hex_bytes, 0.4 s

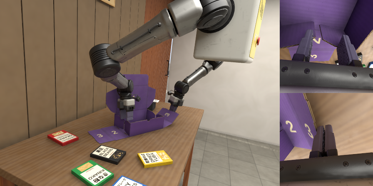R 251 354 1166, -24 97 5, 81 17 57, 2. L -48 342 931, 10 99 -13, 61 -16 -77, 48. Base. Camera 424, 2 21 98, 100 -8 0

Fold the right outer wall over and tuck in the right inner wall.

83F53E684B1262C7DE76B8008008008008008007A4800800800
